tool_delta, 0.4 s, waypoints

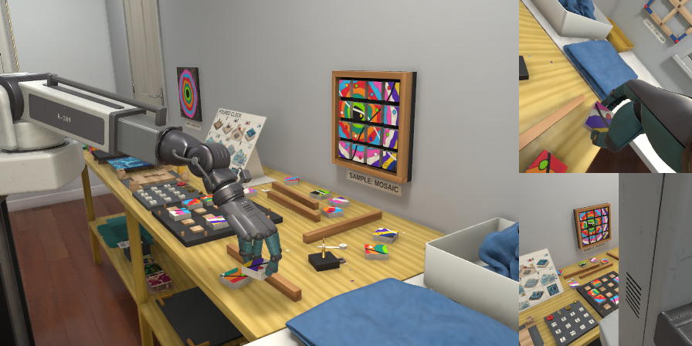R -15 403 796, 0 100 0, 75 0 -66, 46, tips 15 15 122, 24 76 123, 7 76 123, -8 28 66, -17 31 57. Base. Camera 1289, -1 26 96, 100 4 0

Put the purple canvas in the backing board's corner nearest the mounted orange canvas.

R550479491500500466485t502526493i499486498m499486496r500500499l500500501 B500500500
